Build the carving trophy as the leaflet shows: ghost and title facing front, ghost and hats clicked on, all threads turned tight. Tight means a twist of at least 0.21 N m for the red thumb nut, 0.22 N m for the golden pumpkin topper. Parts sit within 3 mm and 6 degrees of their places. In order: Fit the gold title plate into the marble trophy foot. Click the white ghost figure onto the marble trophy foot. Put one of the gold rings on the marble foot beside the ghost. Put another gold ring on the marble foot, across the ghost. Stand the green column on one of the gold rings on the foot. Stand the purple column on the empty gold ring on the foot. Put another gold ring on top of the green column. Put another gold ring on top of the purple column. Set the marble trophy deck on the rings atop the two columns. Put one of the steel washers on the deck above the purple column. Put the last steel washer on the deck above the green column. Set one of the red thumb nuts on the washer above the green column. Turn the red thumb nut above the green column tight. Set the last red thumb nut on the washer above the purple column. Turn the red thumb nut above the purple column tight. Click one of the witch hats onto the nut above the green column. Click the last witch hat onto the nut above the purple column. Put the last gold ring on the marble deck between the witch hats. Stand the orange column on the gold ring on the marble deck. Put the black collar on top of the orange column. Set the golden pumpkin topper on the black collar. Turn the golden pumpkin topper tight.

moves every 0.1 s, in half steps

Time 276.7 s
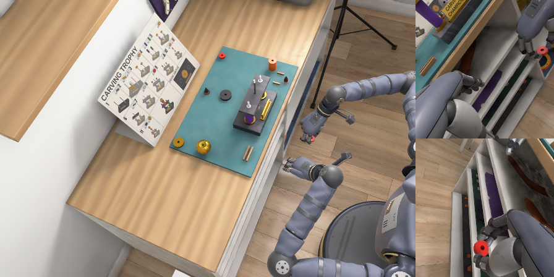C562 R558861429500600501418501443019t515530624i524564625m506564625r490543556l478542550e652829463 L542837380500600500564500423096t515512623i521394624m504394625r487393622l472396602e514814298

R500454500e502454500 L500454500e500454500
R500452500e500454500 L502452498e500454500
R500454500e502454500 L502454498e500454500
R500454500e502454500 L500454500e500454500
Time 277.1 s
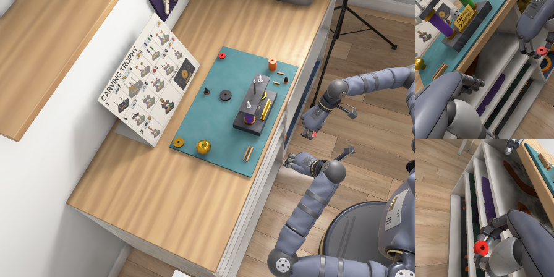C562 R558852429500600500418501443019t515530624i524564625m506564625r490543556l478542550e652819463 L542827380500600500564500423096t515512623i521394624m504394625r487393622l472396602e514805298

R500454500e502454500 L500456500e500454500
R500452500e500454500 L500454500e500454500
R500452500e500454500 L500452500e500454500
R500452500e500452500 L500452500e500454500
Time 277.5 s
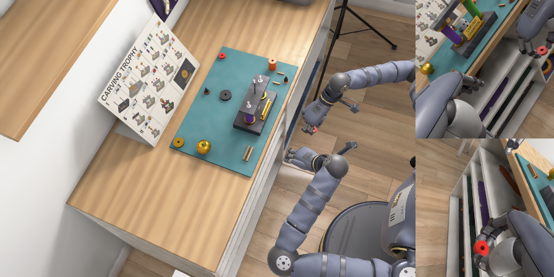C562 R558841429500600501418501443019t515530624i524564625m506564625r490543556l478542550e652809463 L542817380500600500564500423096t515512623i521394624m504394625r487393622l472396602e514795298

R500454498e502452500 L500454500e500454500
R500454500e502454500 L500456500e500454500
R500458500e502456500 L500458500e500456498
R500464500e502458500 L500464498e500460498
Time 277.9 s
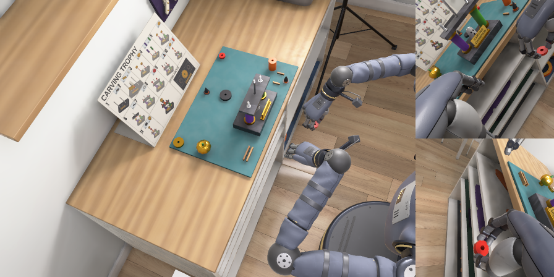C562 R558832429500600500418501443019t515530624i524564625m506564625r490543556l478542550e652799463 L542807380500600500564500423096t515512623i521394624m504394625r487393622l472396602e514785298

R500472500e502464500 L500470498e500468498
R500478500e502474500 L500478500e500476500
R500484500e502484500 L500484500e500484500
R500490500e500492500 L500490500
